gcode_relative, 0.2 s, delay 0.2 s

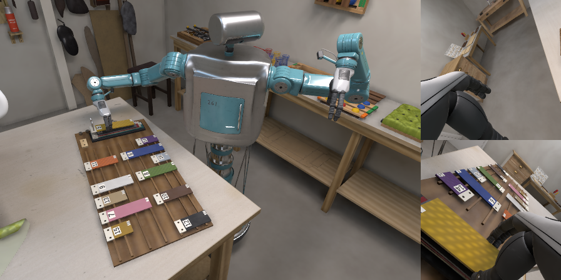R 145 -589 67, 0 0 -100, 75 67 0, 52, tips 14 9 124, 20 76 125, 4 77 125. L 314 411 450, 0 0 -100, -100 0 0, 96, tips 15 12 123, 21 -106 124, 4 -106 125. Base. Camera 1277 176 937, -79 -15 -59, -23 97 5

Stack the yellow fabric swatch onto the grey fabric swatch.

T1 G91 G1 X0.2 Y-0.3 Z-1.7 A0.0 B0.0 C0.0 S37.0
T1 M100 (thumb) 0.3 -3.5 1.4
T1 M100 (index) 0.1 2.0 1.0
T1 M100 (middle) 0.4 1.7 -0.5
